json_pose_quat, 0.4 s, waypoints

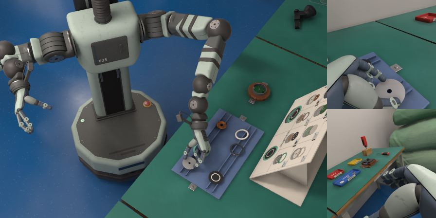R 437 -303 999, 63 63 -45, 72 -69 5, 81, tips 13 -10 103, 18 89 104, 3 90 105, -11 90 102. L 647 156 816, 29 -62 -73, -90 -43 1, 21, tips 13 -16 105, 13 -62 105, 5 -37 57, -9 -34 51. Base. Camera 1316 -151 2089, -58 18 -80, 31 95 -1
{"right": {"position": [0.437, -0.303, 0.999], "rotation": [0.187, -0.778, -0.345, -0.491], "gripper": 0.081, "thumb": [0.013, -0.010, 0.103], "index": [0.018, 0.089, 0.104], "middle": [0.003, 0.090, 0.105], "ring": [-0.011, 0.090, 0.102]}, "left": {"position": [0.647, 0.156, 0.816], "rotation": [0.198, 0.788, -0.495, 0.308], "gripper": 0.021, "thumb": [0.013, -0.016, 0.105], "index": [0.013, -0.062, 0.105], "middle": [0.005, -0.037, 0.057], "ring": [-0.009, -0.034, 0.051]}, "base": [0.000, 0.000, 0.000]}

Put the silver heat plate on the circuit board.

{"left": {"position": [0.646, 0.158, 0.823], "rotation": [0.199, 0.788, -0.494, 0.308], "gripper": 0.006, "thumb": [0.013, -0.020, 0.104], "index": [0.013, -0.057, 0.105], "ring": [-0.009, -0.035, 0.050]}}
